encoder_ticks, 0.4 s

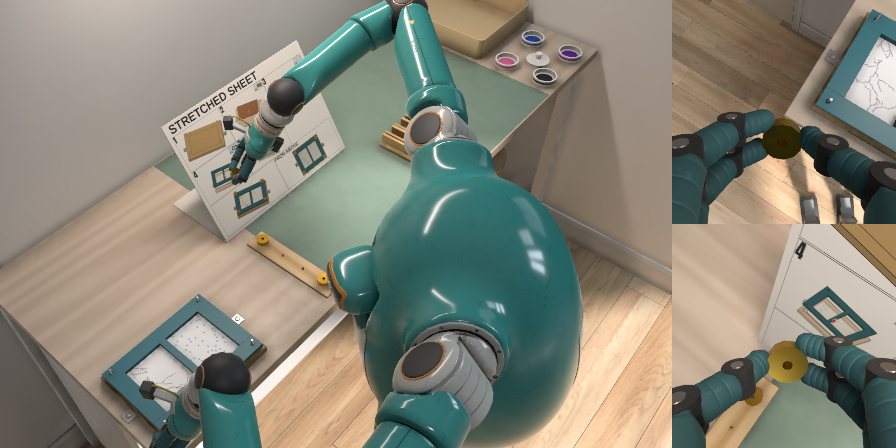R joints 61 100 -62 130 -111 54 -36, 433 -348 978, 51 4 -86, 7 -100 0, 17, tips 0 -17 145, 12 16 147, -12 18 145. L joints 62 78 -54 135 -121 77 -21, 430 234 973, 51 -5 -86, -11 -99 -1, 17, tips 0 18 145, 12 -15 146, -12 -18 147. Torso joints 487. Base. Camera 102 682 1990, 8 -66 -74, -100 -10 -2
2747,3181,1347,3526,787,2666,1633,17,0,-17,145,12,16,147,-12,18,145,2753,2934,1430,3588,668,2919,1804,17,0,18,145,12,-15,146,-12,-18,147,487,0,0,2048

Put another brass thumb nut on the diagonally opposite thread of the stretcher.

2785,3097,1340,3502,804,2751,1635,2,0,-2,140,12,0,141,-12,9,142,2790,2865,1407,3508,724,2959,1761,2,0,4,140,12,-5,142,-12,-5,143,487,0,0,2048
